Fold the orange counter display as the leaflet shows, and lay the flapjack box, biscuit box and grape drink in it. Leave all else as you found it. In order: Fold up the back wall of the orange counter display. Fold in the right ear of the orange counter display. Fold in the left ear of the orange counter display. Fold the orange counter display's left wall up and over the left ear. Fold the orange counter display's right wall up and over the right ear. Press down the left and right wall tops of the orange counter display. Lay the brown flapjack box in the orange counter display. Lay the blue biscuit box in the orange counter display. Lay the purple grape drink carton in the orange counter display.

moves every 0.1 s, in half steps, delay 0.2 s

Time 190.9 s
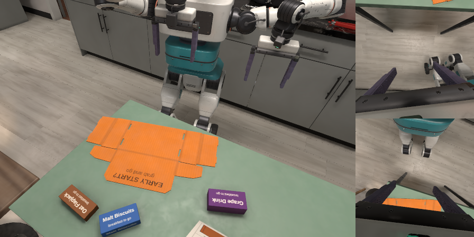C545 R498603429499600500595501469128e434560460 L587624420500600500405500531128e647564465

L501502498 B537501540
R501502496 B548503552
B555503560
R502502499 B558503565
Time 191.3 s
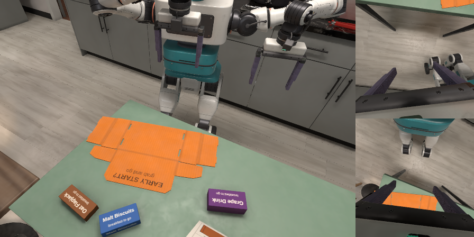C545 R503603416500600500597500478128e435560445 L592624415500600500403500523128e648564465

B558504565
B556504561
B549503554
B539502545
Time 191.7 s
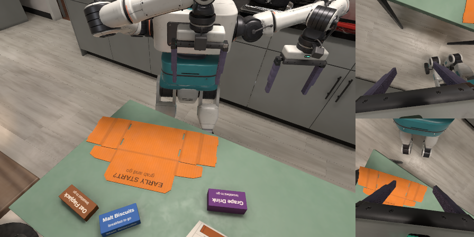C545 R518603388500600500600500497128e446560404 L606624405500600500400500503128e651564465

B528501532
B515500517
R498498501 L498498499
hold
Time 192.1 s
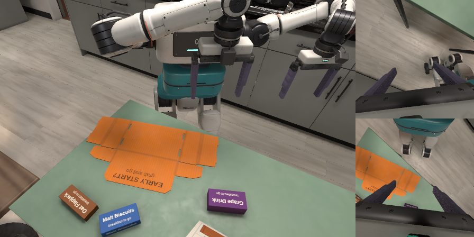C545 R531603372499600500600501510128e459560376 L616624400500600500400500490128e652564465

hold
hold
hold
L500500500
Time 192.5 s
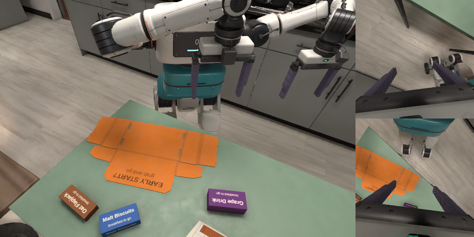C545 R530603373500600500600500510128e459560375 L616624400500600500400500490128e652564465

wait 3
L498502499499500502500
L494504498497498505500
L490506497496498509500e508524510
L484508498495498513500
L475510493494498515500
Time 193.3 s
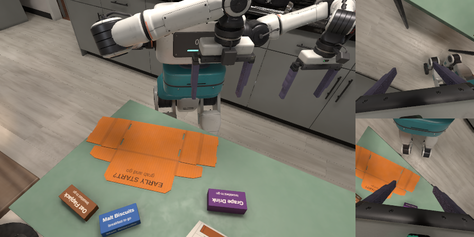C545 R530603372500600500600500510128e459560375 L615624400498600499401498490128e653566466

L468512490494500517500
L460510488493502521500e512556495
L452508486492504523500e512564487
L442506483491508520500e511562474
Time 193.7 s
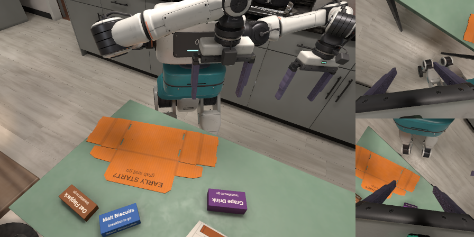C545 R530603372500600500599500510128e459560375 L611626399488599495401488489128e655574466

L435502481491510518500e505560466
Re502500501 L430498482493514519500e503552455
L428494483494516517500e501542449
L429490486492518514500e496532445
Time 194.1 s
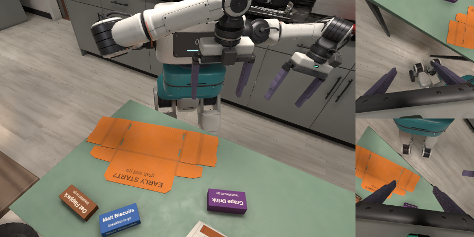C545 R530603372500600500600500510128e459560375 L597627395470595489405470496128e657588461

L433490489493518511500e497526450
L440488493492518506500e494512451
L447490497495516505500e493508455
L457492499495514503500e493502463
